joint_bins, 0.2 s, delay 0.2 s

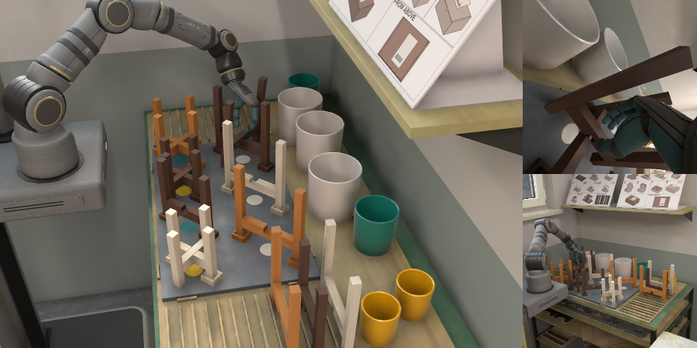R joints -38 50 -17 75 -29 65 81, 533 119 124, -26 -20 -95, 68 -73 -4, 24, tips 12 21 104, 20 57 105, 5 58 105. Torso joints 588. Base. Camera 326 -1174 929, 16 79 -59, 98 -20 -1

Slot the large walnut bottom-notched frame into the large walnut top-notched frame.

136 118 133 139 137 115 123 77 128 128 128 128 128 128 128 128 128 128 128 128 128
